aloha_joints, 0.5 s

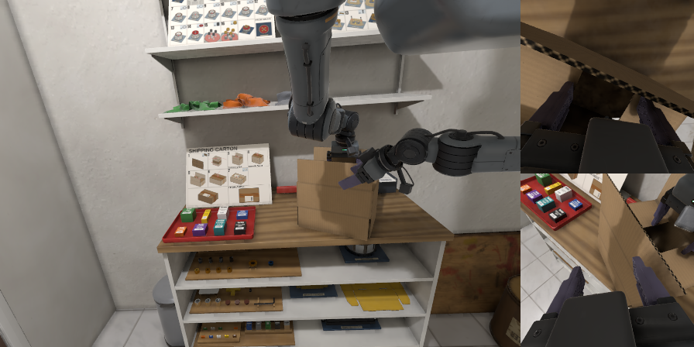R joints 6 21 -64 108 16 -42 -2, 393 78 261, 63 51 -59, 74 -61 26, 71. L joints 35 -4 -24 53 -29 -73 42, 609 46 201, 19 -4 -98, -17 -98 0, 94. Torso joints 743. Base. Camera -328 284 545, 94 9 -34, 7 -100 -7
[0.607, -0.067, -0.421, 0.921, -0.510, -1.277, 0.736, 1.00, 0.099, 0.368, -1.117, 1.880, 0.273, -0.734, -0.042, 0.76, 0.743, 0.000, 0.000, 0.000]

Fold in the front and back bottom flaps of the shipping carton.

[0.606, -0.066, -0.424, 0.919, -0.509, -1.274, 0.736, 1.00, 0.153, 0.385, -1.008, 1.814, 0.082, -0.694, 0.083, 0.76, 0.743, 0.000, 0.000, 0.000]
